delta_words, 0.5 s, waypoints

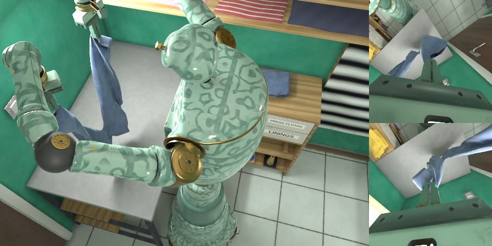R -346 765 887, 0 100 0, -47 0 -88, 3. L -434 770 564, 0 100 0, -91 0 -41, 3. Base. Camera 1501, -2 84 54, 100 2 0

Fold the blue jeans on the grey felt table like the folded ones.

R left 1 up 1 away 1 tipaway 0 close 3 L right 1 up 1 near 1 tipaway 0 close 3 B500500500
